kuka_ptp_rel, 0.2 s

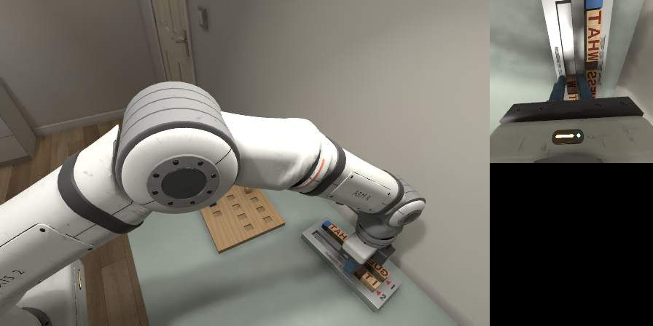R joints 14 55 69 0 55 71, 719 -162 882, 1 0 -100, 100 9 1, 25. Torso joints 510. Base. Camera 360 -267 1417, 39 65 -65, 87 -50 1

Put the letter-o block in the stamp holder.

PTP_REL {A1 -0.04, A2 -1.05, A3 0.08, A4 0.00, A5 0.98, A6 0.04}
GRIP(33.8)
